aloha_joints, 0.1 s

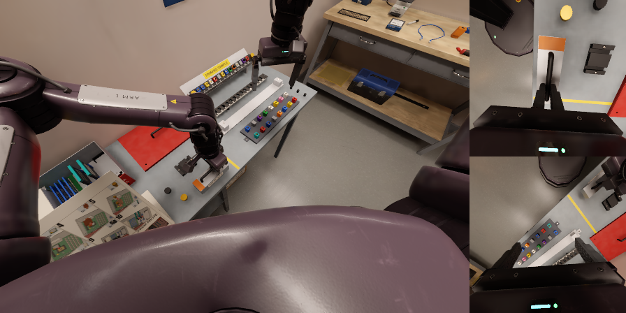R joints 135 27 -132 89 -74 39 142, 536 -203 339, 0 0 -100, 0 100 0, 110. L joints 97 16 -113 106 -68 0 127, 396 22 107, 1 0 -100, 79 61 0, 9. Torso joints 812. Base. Camera 123 -12 665, 48 -8 -87, -17 -99 0
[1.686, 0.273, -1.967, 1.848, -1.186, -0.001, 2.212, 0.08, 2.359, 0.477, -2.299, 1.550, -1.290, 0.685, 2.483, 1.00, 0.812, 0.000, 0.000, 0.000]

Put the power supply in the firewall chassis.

[1.801, 0.291, -1.933, 1.906, -1.219, 0.105, 2.247, 0.00, 2.358, 0.478, -2.299, 1.550, -1.289, 0.684, 2.484, 1.00, 0.812, 0.000, 0.000, 0.000]
